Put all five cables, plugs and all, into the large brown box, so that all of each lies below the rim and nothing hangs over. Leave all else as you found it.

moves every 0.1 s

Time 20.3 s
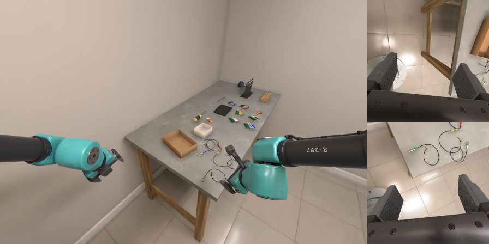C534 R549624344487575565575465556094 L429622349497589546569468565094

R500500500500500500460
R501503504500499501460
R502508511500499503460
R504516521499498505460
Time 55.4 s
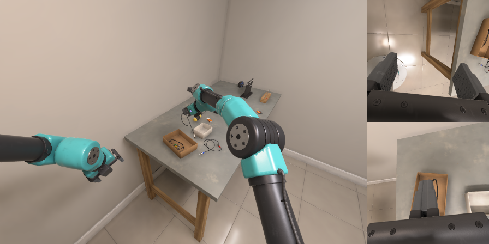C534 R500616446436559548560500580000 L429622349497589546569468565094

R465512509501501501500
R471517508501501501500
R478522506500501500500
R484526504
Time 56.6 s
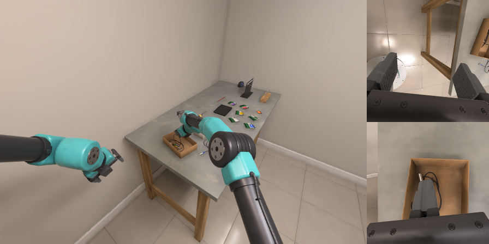C534 R490657445442567546562500579000 L429622349497589546569468565094

R500533492497500497500
R498528493498500497500
R496524494498500498500
R495519495498500498524
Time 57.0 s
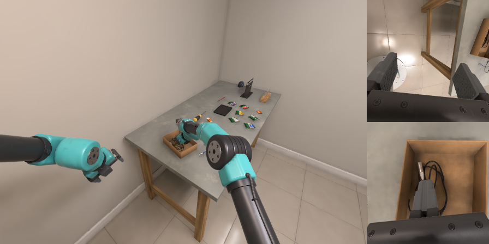C534 R489668442444571543562500579000 L429622349497589546569468565094

R495514496
R495510497
hold
R499501500
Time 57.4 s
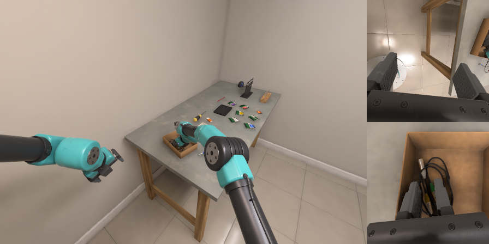C534 R488672441445572543562500579024 L429622349497589546569468565094

R500500500
hold
hold
hold
R500491500500500500504
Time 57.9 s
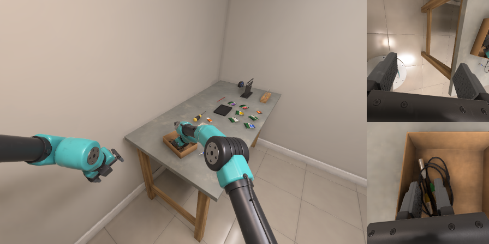C534 R488672441445572543562500579024 L429622349497589546569468565094

R501482500501500501500
R503473499502500502500
R508471498502500503500
R517472495
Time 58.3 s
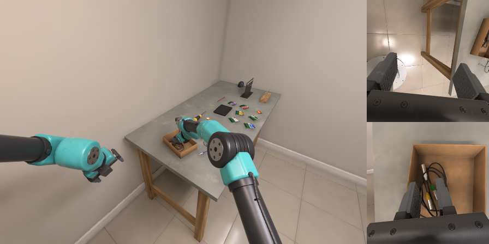C534 R489662441443569545562500579028 L429622349497589546569468565094

R528481493501500501500
R539491491
R547499489499501500500
R551503488
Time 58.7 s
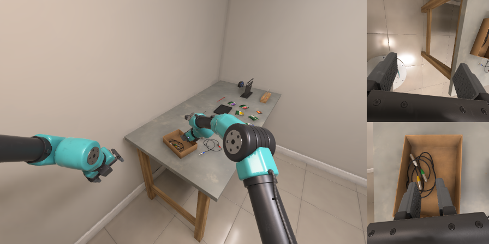C534 R505657437443568546562500578028 L429622349497589546569468565094

R553504487
R554505487500501499500
R553505488
R553505488
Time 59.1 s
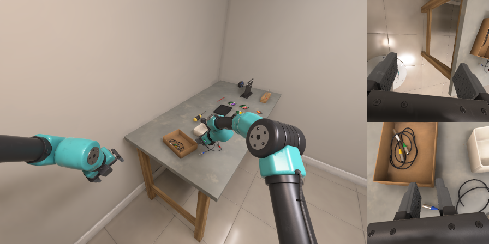C534 R528659431444569546563500577028 L429622349497589546569468565094

R551505488499500500500
R549504488499501500500
R543504490
R535503492
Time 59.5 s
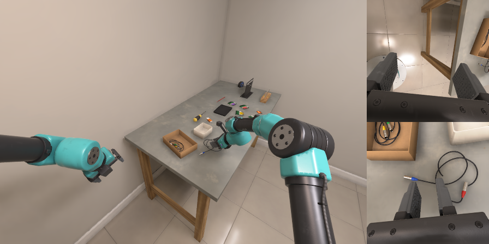C534 R549660427444569547564500577028 L429622349497589546569468565094

R523503494
R512502497
R504500499
hold
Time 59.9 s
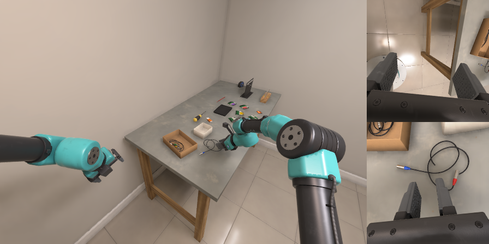C534 R556661425444569546564500577028 L429622349497589546569468565094

hold
R493508506
R487516511
R483523515
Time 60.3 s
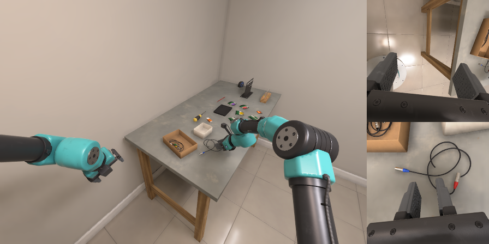C534 R553665427444569546564501577028 L429622349497589546569468565094

R484524515
R487524511
R493519506500500500492
R498515503
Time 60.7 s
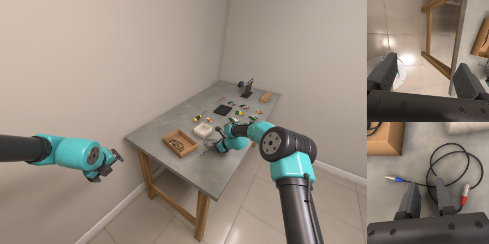C534 R548674432444569546564501577027 L429622349497589546569468565094

R500511501
hold
hold
R500502500500500499480
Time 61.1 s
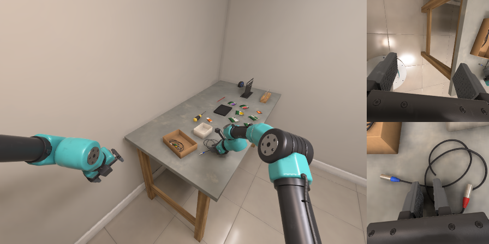C534 R548677432444569546564501577020 L429622349497589546569468565094

hold
hold
hold
R501500501
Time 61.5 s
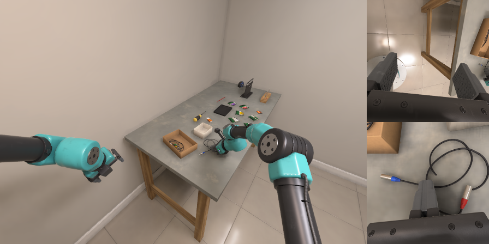C534 R548677432444569546564500577000 L429622349497589546569468565094

R501495501
R501488502
R503478505
R507472510501500501500
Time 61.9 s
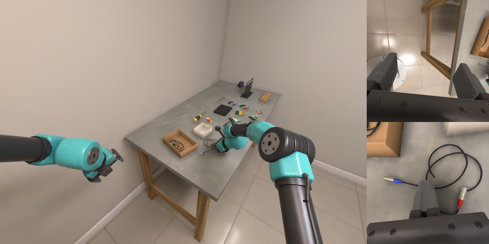C534 R548672433445569546564500577000 L429622349497589546569468565094

R512468516501501501500
R516466521501502501500
R518464525
R518464525500502500500
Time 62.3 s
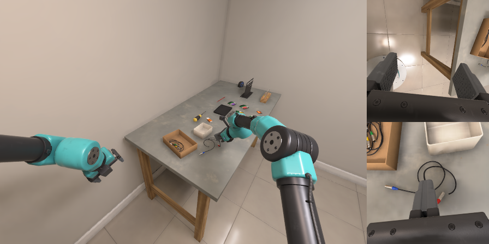C534 R555657442445568548565500576000 L429622349497589546569468565094

R514461520500502500500
R510456515501502501500
R506454508501502501500
R503452503500502500500
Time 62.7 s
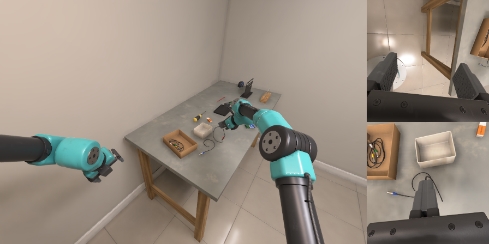C534 R560639448446568550568500574000 L429622349497589546569468565094

R500454501500502500500
R500460501
R501470500500501500500
R500479500
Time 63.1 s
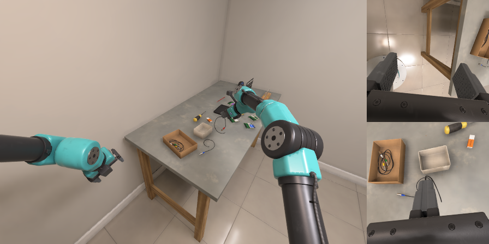C534 R560622449447568551569500572000 L429622349497589546569468565094

R499489500
hold
hold
R500500500
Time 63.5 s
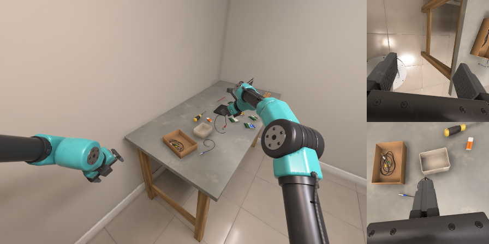C534 R560619449447568551569500572000 L429622349497589546569468565094

hold
hold
hold
hold
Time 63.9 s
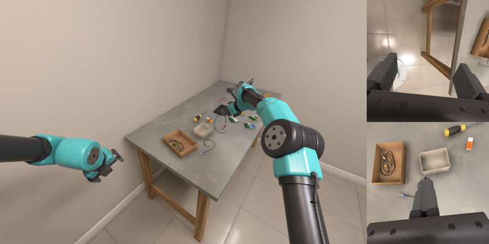C534 R560619449447568551569500572000 L429622349497589546569468565094

hold
hold
hold
hold
